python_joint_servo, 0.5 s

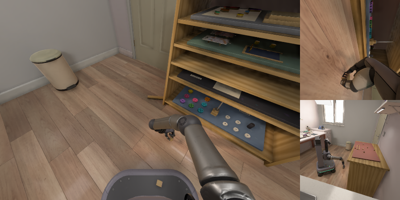R joints 76 4 39 60 -95 -84 113, 440 -155 51, -49 -29 -82, 51 -86 0, 8, tips 13 24 104, 13 53 106, 5 37 58, -8 35 52. Torso joints 145. Base. Head 0 48. Camera 130 -1 816, 67 0 -74, 0 -100 0
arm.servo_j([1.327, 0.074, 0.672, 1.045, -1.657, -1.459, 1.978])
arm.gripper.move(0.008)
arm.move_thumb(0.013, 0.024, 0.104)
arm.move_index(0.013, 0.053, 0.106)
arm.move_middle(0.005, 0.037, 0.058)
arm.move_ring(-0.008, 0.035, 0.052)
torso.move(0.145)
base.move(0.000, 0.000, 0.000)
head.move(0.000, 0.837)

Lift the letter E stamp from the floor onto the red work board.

arm.servo_j([1.396, 0.099, 0.674, 1.136, -1.640, -1.480, 1.997])
arm.gripper.move(0.000)
arm.move_thumb(0.013, 0.028, 0.104)
arm.move_index(0.013, 0.050, 0.104)
arm.move_middle(0.005, 0.037, 0.059)
arm.move_ring(-0.008, 0.035, 0.053)
